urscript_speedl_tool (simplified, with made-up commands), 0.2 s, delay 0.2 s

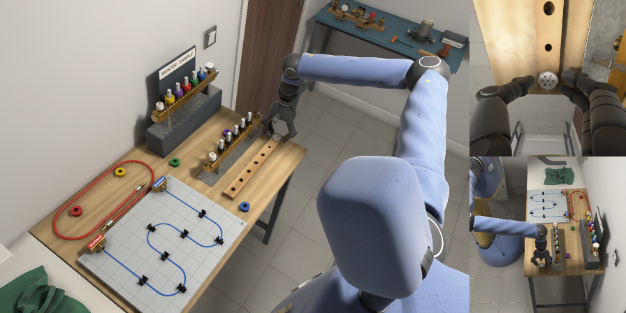R 286 1066 1083, 1 100 0, -80 1 60, 48, tips 0 -36 176, 15 35 178, -15 35 178. Camera 1118, 7 75 66, 100 -9 0

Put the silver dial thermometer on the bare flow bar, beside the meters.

speedl(in_tool([0.000, 0.000, 0.000, 0.00, 0.00, 0.00]), a=5)
rq_move(177)
set_thumb([0.000, 0.007, 0.001])
set_index([0.000, -0.010, 0.000])
set_middle([0.000, -0.013, 0.000])
